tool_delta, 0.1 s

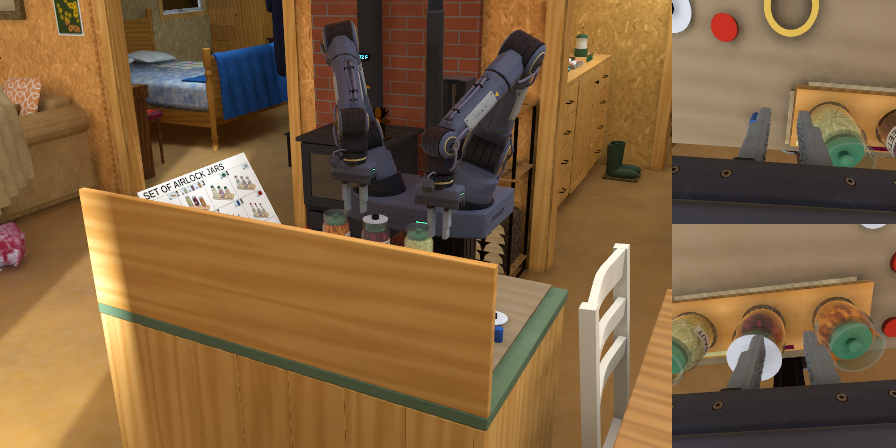R 31 601 1732, 1 100 0, -85 0 53, 36. L 230 622 1584, 0 100 0, -86 0 52, 25. Base. Camera 783, -1 35 94, 100 3 0

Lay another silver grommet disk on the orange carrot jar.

R531535526500500500500 B500500500
